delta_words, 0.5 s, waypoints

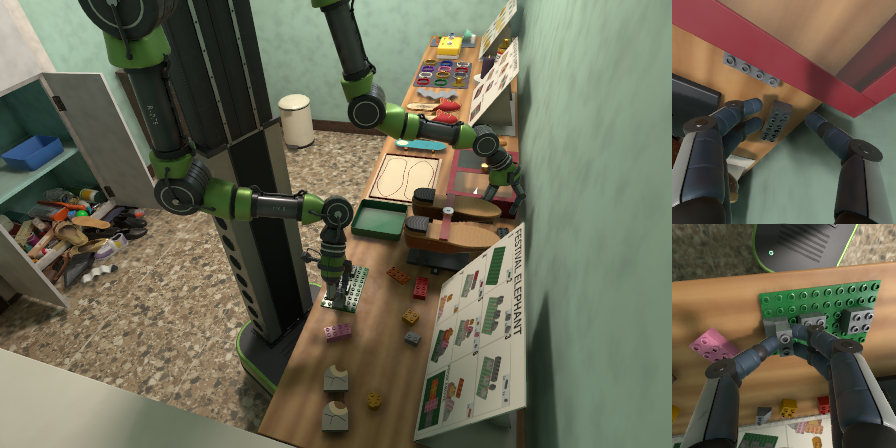R -58 814 659, 3 99 10, 30 -10 95, 9, tips 0 -12 144, 12 14 146, -12 14 146. L 445 808 928, 2 95 -31, 99 1 11, 47, tips 0 32 145, 12 -32 146, -12 -32 146. Base. Camera 869, -5 66 75, 100 8 0

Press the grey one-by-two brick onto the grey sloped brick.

R right 0 close 9t500525487i500475487m500476488 L left 4 down 24 near 17 cw 3 tipright 1 open 1t500500500i500500500m500500500 B500500500
